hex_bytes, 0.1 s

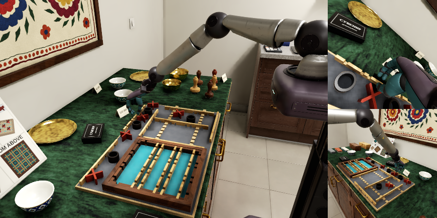R -149 588 1116, 0 100 0, -95 0 30, 13, tips 15 33 124, 24 62 125, 6 61 125, -10 40 66, -22 39 59. Base. Camera 643, 0 46 89, 100 1 0

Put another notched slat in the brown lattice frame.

7FE80783F800800800DC8800800800800800800800800800800800800800800800800800800
